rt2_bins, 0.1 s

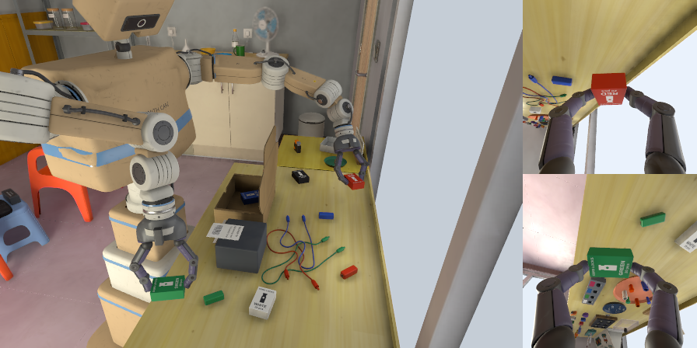R 372 -342 113, 12 -20 -97, 85 52 0, 58, tips 0 -38 146, 0 37 146. L 624 298 82, 38 -45 -81, 76 64 0, 37, tips 0 27 146, 0 -27 146. Base. Camera 748 -721 633, -36 80 -48, 91 41 0

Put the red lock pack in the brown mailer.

0 128 128 128 128 128 128 167 128 128 128 128 128 128 128 129 136 128 128 128 211 128 128 128 128 128 128 128 128 128
